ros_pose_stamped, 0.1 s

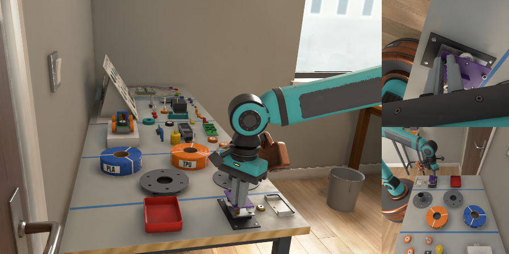R 611 -83 60, 0 -1 -100, 66 -75 0, 7. Base. Camera 818 615 494, -11 -94 -32, -99 10 4
pose: {position: {x: 0.6114, y: -0.0832, z: 0.0601}, orientation: {x: 0.935, y: 0.355, z: -0.001, w: 0.003}}
gripper: {position: 0.0071}
base: {forward: 0.0000, left: 0.0000, turn_left: 0.000}

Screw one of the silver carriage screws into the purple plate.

pose: {position: {x: 0.6115, y: -0.0828, z: 0.0599}, orientation: {x: 0.987, y: 0.161, z: 0.002, w: 0.000}}
gripper: {position: 0.0003}
